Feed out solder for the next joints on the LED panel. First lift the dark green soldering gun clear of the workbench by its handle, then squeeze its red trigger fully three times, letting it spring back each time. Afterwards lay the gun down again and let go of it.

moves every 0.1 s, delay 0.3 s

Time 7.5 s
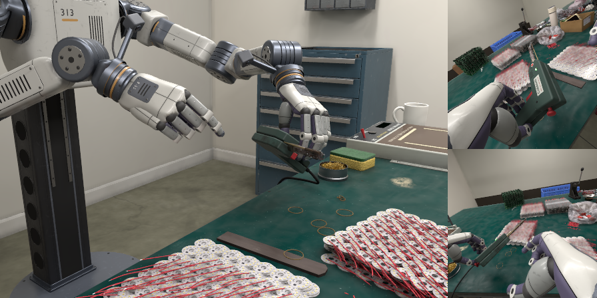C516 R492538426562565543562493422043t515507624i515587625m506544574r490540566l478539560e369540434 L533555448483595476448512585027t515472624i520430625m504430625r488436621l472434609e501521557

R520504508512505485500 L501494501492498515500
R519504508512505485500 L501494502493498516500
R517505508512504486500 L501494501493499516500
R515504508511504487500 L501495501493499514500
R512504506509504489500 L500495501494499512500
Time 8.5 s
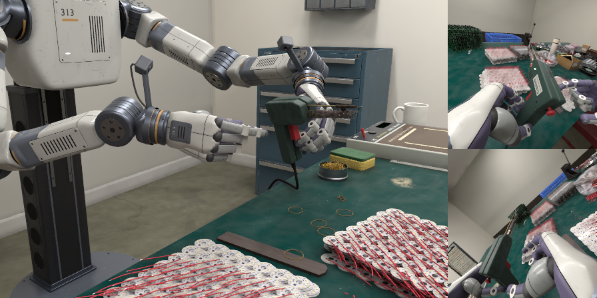C516 R510540433587514548549499413043t515507624i515587625m506544574r490540566l478539560e380558453 L532549448443569455441504580027t515472624i520430625m504430625r488436622l472434609e498525556

hold
R501500501t500501500i500499500
R504500502t500505500i500494500m500500499r500500499l501500499
R508501504t500501500i500499500m500500499r500501500
R516503508502500500500m501500500r500500501
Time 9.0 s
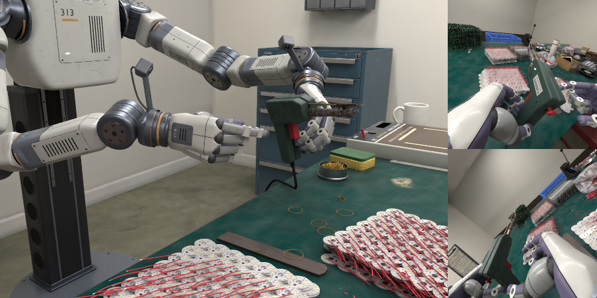C516 R511540433587512548548500412043t515507624i515587625m506544574r490540566l478539560e381558454 L532549448443568454440504580027t515472624i520430625m504430625r488436622l472434609e498525556

R522505511503500499500m500500501r500500501
R526505513503500499500
R526505514503500499500
R522503513
R517502511t500505500i500495500
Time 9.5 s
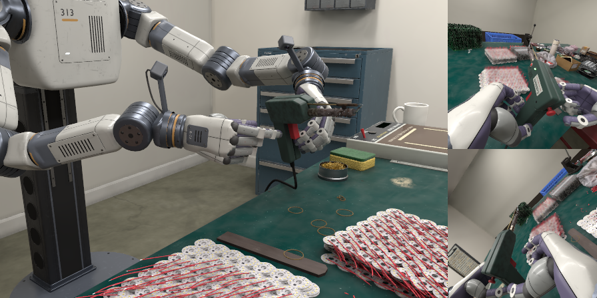C516 R518542437587510548548502413041t515508624i515585625m506544574r490540566l479539559e386558457 L532549448443568454440504580027t515472624i520430625m504430625r488436622l472434609e498525556

R511501507
R507501505i500495500
Rt500503500i500496500
R501499501t500503500i499500500
Rt500499500i500499500
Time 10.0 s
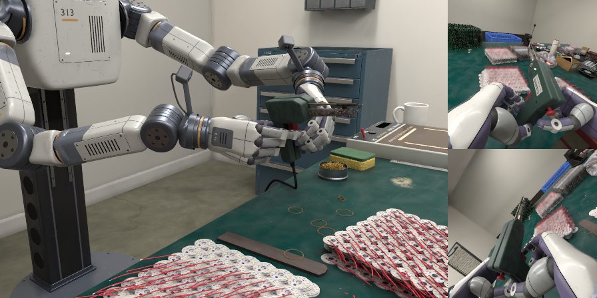C516 R527543442587508549549504413036t515512624i515581625m506544575r490540566l479539559e396557462 L532549448443568454440504580027t515472624i520430625m504430625r488436622l472434609e498525556

Rt501505500i501493500m500500499r500500499
Rt501515498i502482498m500500497r500500497l500500498
Rt502527494i503471493l500500497
Rt502530492i503468491m500500497r500500497
Rt502533490i504470491m500500497r500500497l501500497
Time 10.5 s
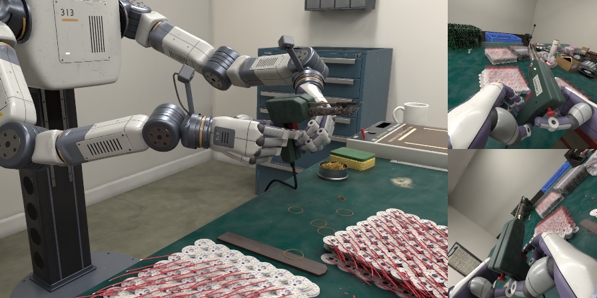C516 R528543442587508549548504413030t515516624i515579625m506544574r490540566l479539559e397557462 L532549448443568454440504580027t514472624i520431625m504430625r488436622l472434609e498525556

Rt502534489i505470490m500500497r500500497
Rm500500497r500500497l501501498
Rm500500497r500500497l500500498
Rm500500497l500500498
Rm500500497r500501497l500501498
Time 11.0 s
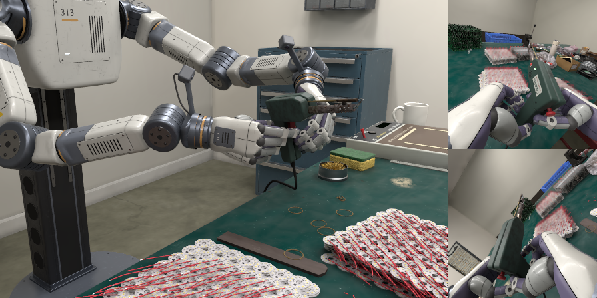C516 R528544443587508549549504413022t517521624i518571625m506544569r490540561l479539555e396557462 L532549447443568454440504580027t514472624i520430625m504430625r488436622l472434609e498525556

Rt500519495i500482495m500500499r500500499l500501499
Rt500502500i500498500m500500502r500500501l500500501
Rt500498500i500502500
Rt500497500i501503500
Rt500493500i500505500m500500502r500500502l500500502
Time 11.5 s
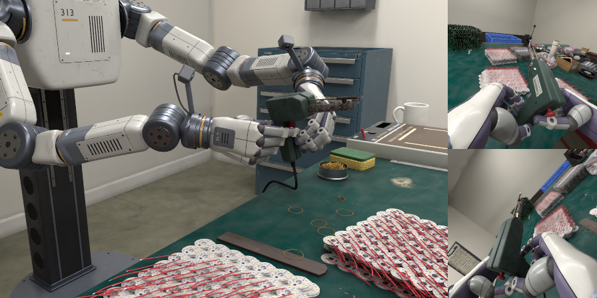C516 R528544443587508549549505413022t517520624i519571625m506544565r491540558l479540552e396557463 L532549447443568454440504580027t514472624i520430625m504430625r488436622l472434609e498525556

Rt499493500i498505500m500500504r500500503l501499502
R500500501t499495500i498506500m500500505r500500504l501498503
Rt499499500i497503499m500500504r499501503
Rt499514500i498490499m500500503r499500504l500500504
Rt499513500
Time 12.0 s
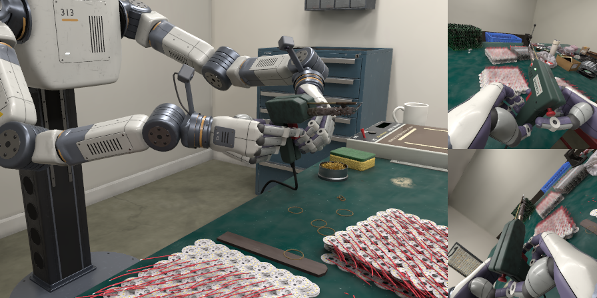C516 R528543443587508549548504413037t516511624i518582626m506544570r491540561l479539555e397557462 L532549448443568454440504580027t514472624i520430625m504430625r488436622l472434609e498525556

Rt500512500i500488500r500500502 Lt505470488i500520494m501512496r499499500
Rt500503499i500495500
Rt501516496i502483497m500500498r500501498l500501498
Rt502529492i503471492m500500497r500500497l501500497 Lr501501500
Rt503533490i504468490m500500497r500500497l501500497
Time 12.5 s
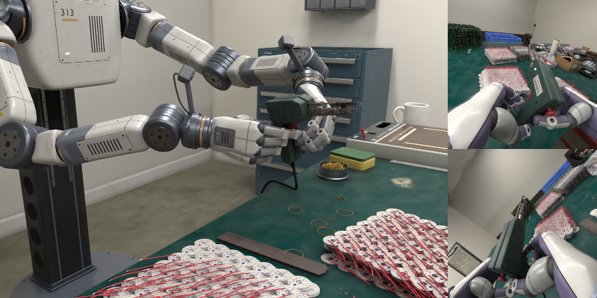C516 R528543443587508549548504413028t515518625i515578626m506544574r490540566l479539559e397557462 L532549448443568454440504580027t515472624i521431625m504430625r487436621l472434609e498525556

Rt502535489i504469490m500500497r500500497l501500497
Rm500500497r500500497
Ri505470490m500500497r500500497l500500498
Rm500500497r500500497l500500498
Rt500519495i503482496m500500499r500500499l500500499
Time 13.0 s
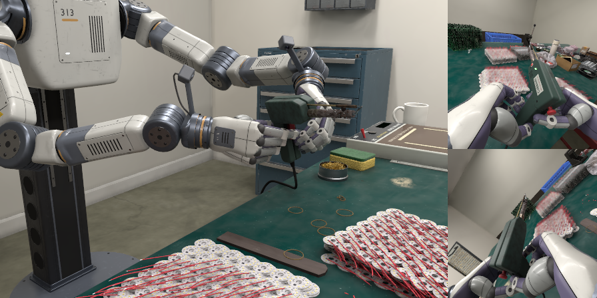C516 R528543443587508549549504413021t516522624i514572625m506544570r490540562l479539556e396557462 L532549447443568454440504580027t516472624i521430626m504430625r488436622l472434609e498525556

Rt500502500i500498500m500500502r500500501l500500501
Rt500498500i500502500m500500502
Rt500497500i500503500
Rt500493500i500505500m500500501r500500502l501500501
Rt500492500i500505500m500500503l500500502
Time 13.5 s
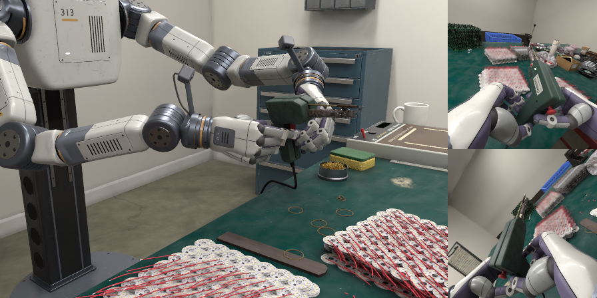C516 R528543443587508549549504413025t516519625i514575625m506543568r490540560l479539554e396557462 L532549448442568454440504580027t516472624i521430626m504430625r488436622l472434609e498525556

Ri501505500m500500504r500500502l500500503
Rt499498500i501503500m500500504r500500502l500500503
Rt499513500i500489500m500500503r500500503l500500503
Rt499513500i500488500
Rt500512500i500493500
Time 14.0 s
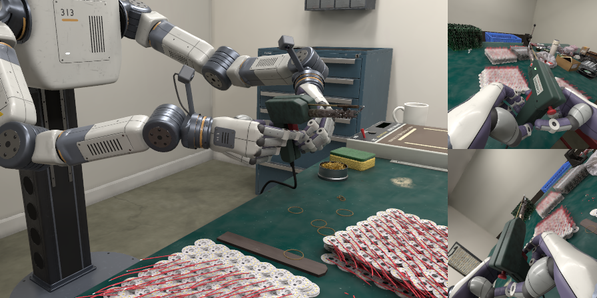C516 R528543443587508549548504413039t516510625i515584625m506543572r490540563l478539557e397557462 L532549448443568454440504580027t516472624i521430626m504430625r488437621l472434609e498525556

Rt501503499i501495499
Rt501515497i502482497m500500498r500501498l501500498
Rt502528492i504469492m500500497r500500497
Rt503533490i505466490m500500497l501501497
Rt502535488i504469490m500500497r500500497
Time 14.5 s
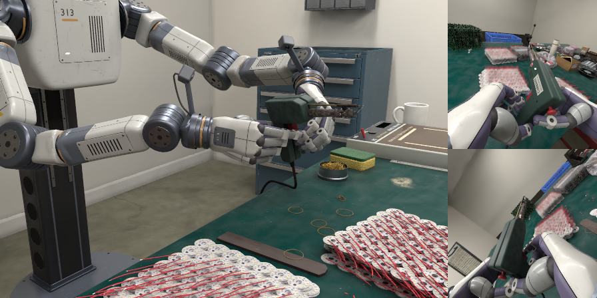C516 R528543443587508549548504413028t515518625i515579626m506543574r490540566l478539560e397557462 L532549448443568454440504580027t516472624i521430626m504430625r488437621l472434609e498525556

Rt502535488m500500497r500500497l501500498
Rm500500497r500500497l500500498
Ri505469489m500500497r500500497l500500498 Lt502470489r499499500
Rt501519495i503482496m500500499r500500499l500500499
Rt500502500i500498500m500500501r500500501l500500501
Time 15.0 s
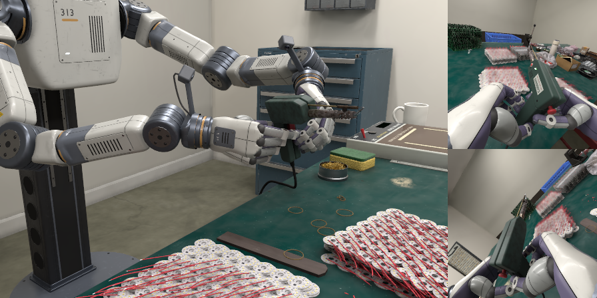C516 R528543443587508549549504413021t516522624i514572625m506543569r490540561l479540556e397557462 L532549447443568454440504580027t516472624i521430626m504430625r488437621l472434609e498525556

Rt500498500i500502500m500500502
Rt500497500i500503500
Rt501493500i501505500m500500502r500500502l501500502
Rt501492500i501505500m500500503r500500503l500500502
Ri501505500m500500504r499501503l500499502
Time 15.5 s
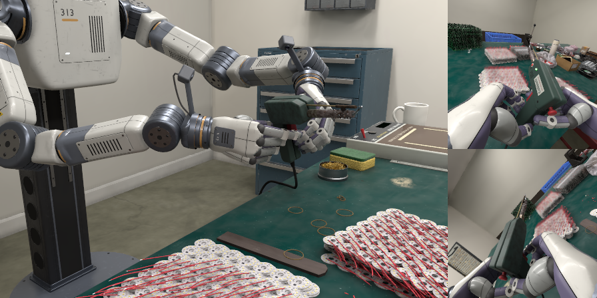C516 R528543442587508549548504413028t514518625i514578625m506543569r491540561l479540555e396557462 L532549448442568454440504580027t516472624i521430626m504430625r487436621l472434609e498525556

Rt500498500i501501500r500500502l500500502
R498500499t500493500i501506500m500500502r500500502
R495499498t500494500i500506500r500500502l500500502
R488499495
R480498491
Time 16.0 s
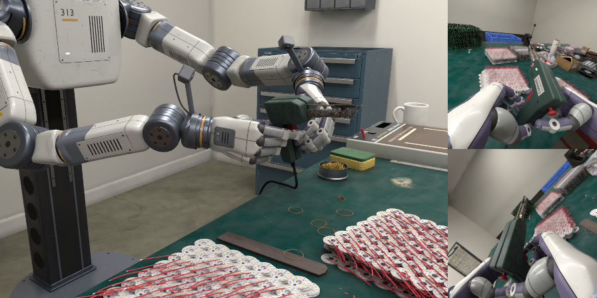C516 R528543443587508549548504413039t515510625i515584625m506543573r490540564l479539558e397557462 L532549448443568454440504580027t515473624i521431626m504430625r487436621l472434609e498525556

R473498487e476505491 L499499500500500499500
R468496486e471505490 L499499500501500497500
R464496486e467504488 L500500500502501495500
R462496486 L501501500504501491500
R461497488 L500502499505502487500e505493503
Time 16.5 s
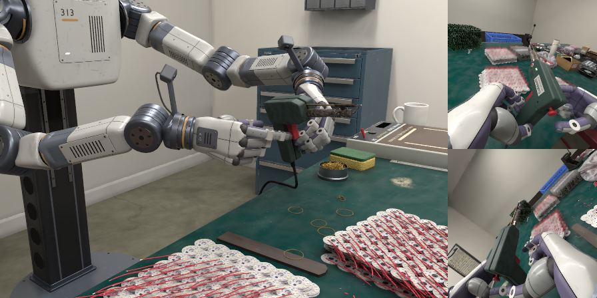C516 R519543438587508548548504413048t515504624i515590625m506543574r490540566l478539560e390559460 L532549447443569454440504580027t515473624i521431626m504430625r487436621l472434609e498525556

R461496489 L499503499506502484500
R463496491 L499505500507502483500
R467496494 L499507500507502483500
R473497495 L499507499507502482500
R482498497 L499508498507502482500
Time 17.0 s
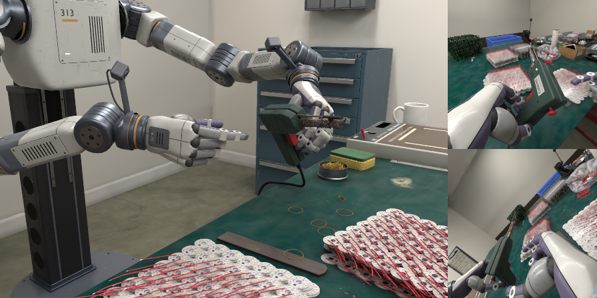C516 R499541431587508548548504412048t515504624i515590625m506543574r490540566l478539560e372560454 L532551447458583463444509582027t515473624i521431626m504430625r487436621l472434609e500523557

R490499498 L499509499507502483500
R496499500 L498511499507503483500
L498512499507503482500
L497513498507502482500
L497514499508502483500
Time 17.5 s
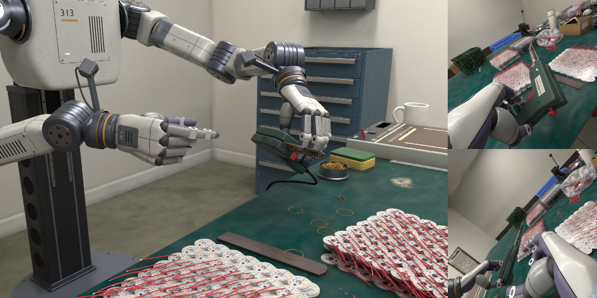C516 R489540429587508549548504413048t515504624i515590625m506543574r490540566l478539560e359559451 L533556448485596476451514586027t515473624i521431626m504430625r487436621l472434609e501521557

L497516499508502483500
L498517499507502483500
L498517499506502484500
L498516499506502485500
L497514499505502487500
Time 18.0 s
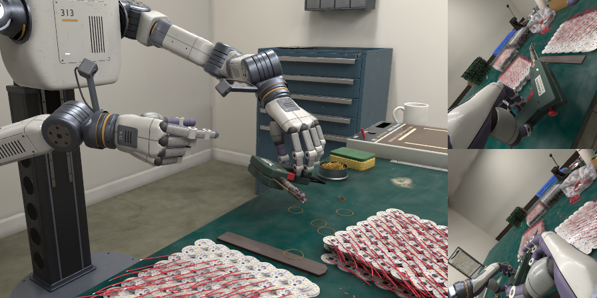C516 R489540429587508549548504413048t515504624i515590625m506543574r490540566l478539560e359558451 L533564447516598491459515590027t515473624i521431626m504430625r487436621l472434609e499522555

L498512500504502490500e497501495
L498509500503501492500
L499506500502501494500
L499505500502501496500
hold
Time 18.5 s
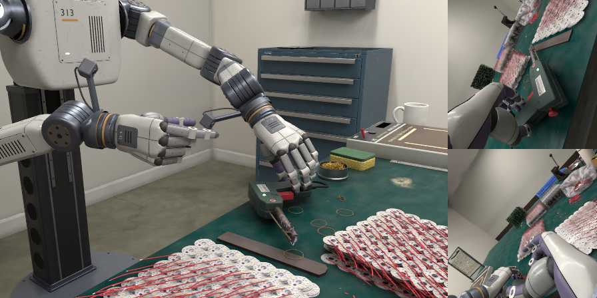C516 R489540429587508549548504413048t515504624i515590625m506543574r490540566l478539560e359558451 L533572447538592499466515593027t515473624i521431626m504430625r487436621l472434609e497524553

L500501500500500499500
hold
hold
hold
L500500500500500500500t502483495i499511497m500506498
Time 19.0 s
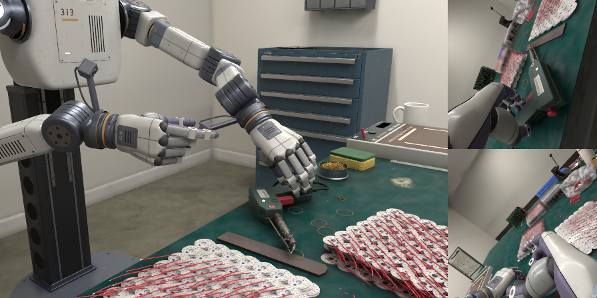C516 R489540429587508549548504413048t515504624i515590625m506543574r490540566l478539560e359558451 L533574447544590501467515593027t515472624i521431626m504430625r487436621l472434609e496524551

Lt500498500i500501500m500501500
Lt500502500i500498500m500498500r500498500l500498500
Lt500504500i500496500m500496500r500495500l500495500
Lt500508500i500494500m500494500r500490500l500490500
Ll500491500
Lt500504500i500499500m499500500
Li500502500m500502500r501498500
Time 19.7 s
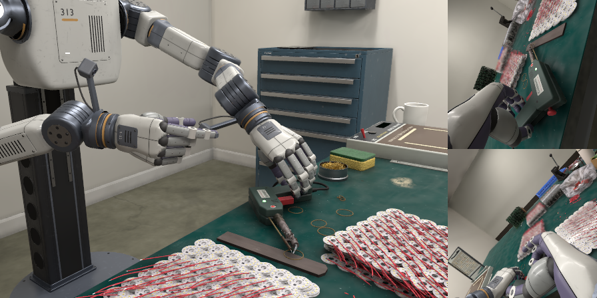C516 R489540430587508549549504413048t515504624i515590625m506543574r490540566l478539560e359558451 L533574447544590501467515593033t516475624i521428626m504428625r487434621l472432609e496524551

L500498500t500510500i500491500m500491500r501489500l501489500
L500495500l501491501
L500487501l501494500
L500478502r500497500l500498500
L499469504
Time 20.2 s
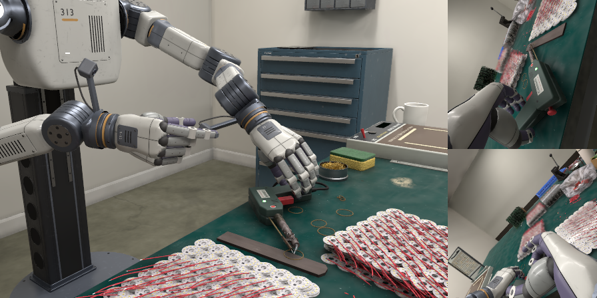C516 R489540430587508549549504413048t515504624i515590625m506543574r490540566l478539560e359558451 L533574447544590501467515593046t515483624i521423626m504423626r487423622l472420609e496524551

L497465507l500498500
L496464510
L496467513e513485513
L496475513
L497484510
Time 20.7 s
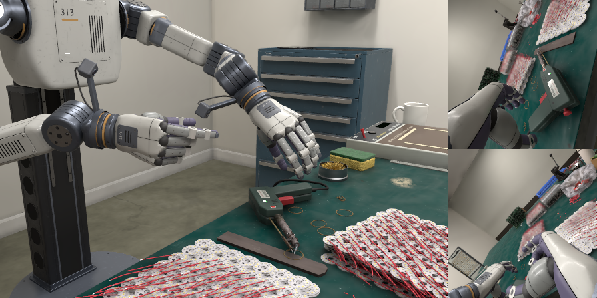C516 R489540430587508549549504413048t515504624i515590625m506543574r490540566l478539560e359558451 L532560449544590501467515593062t515491624i521415626m504415625r488414622l472412609e500519555

L497492505
L499497502
hold
hold
L500500500
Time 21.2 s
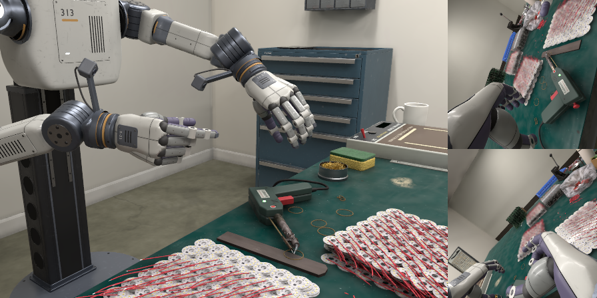C516 R489540430587508549549504413048t515504624i515590625m506543574r490540566l478539560e359558451 L530550454544590501467515593062t515492624i521415626m504415625r488414622l473412610e504516559

hold
hold
hold
hold
hold
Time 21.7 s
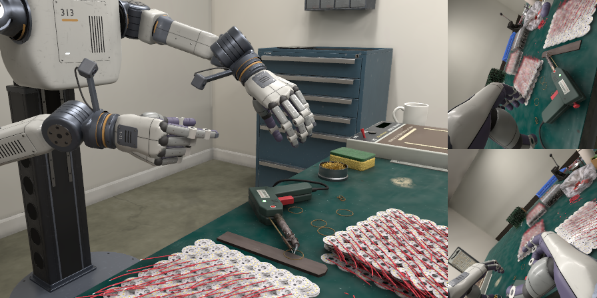C516 R489540430587508549549504413048t515504624i515590625m506543574r490540566l478539560e359558451 L530550454544590501467515593062t515492624i521415626m504415625r488414622l473412610e504516559

hold
hold
hold
hold
hold
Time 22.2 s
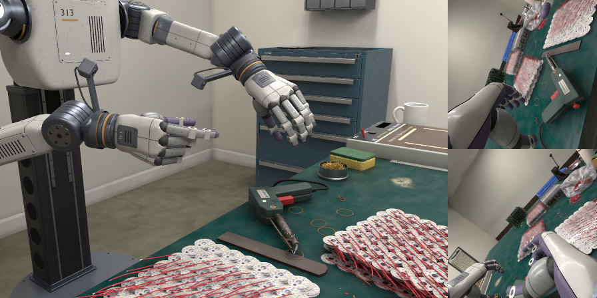C516 R489540430587508549549504413048t515504624i515590625m506543574r490540566l478539560e359558451 L530550454544590501467515593062t515492624i521415626m504415625r488414622l473412610e504516559

done
